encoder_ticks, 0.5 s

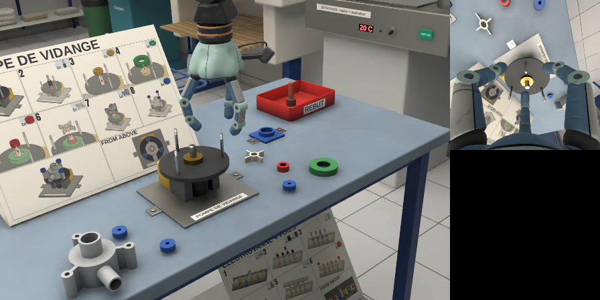R joints -26 26 94 -4 53 -91, 456 230 143, 0 1 -100, -49 87 0, 68, tips 0 -42 146, 36 21 146, -36 21 146. Torso joints 274. Base. Camera -247 751 514, 72 -54 -44, -62 -78 -5
1748,2340,3122,2002,2647,1012,68,0,-42,146,36,21,146,-36,21,146,274,0,0,2048

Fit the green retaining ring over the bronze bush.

1884,2211,3349,2019,2546,870,68,0,-42,146,36,21,147,-37,21,146,274,0,0,2048
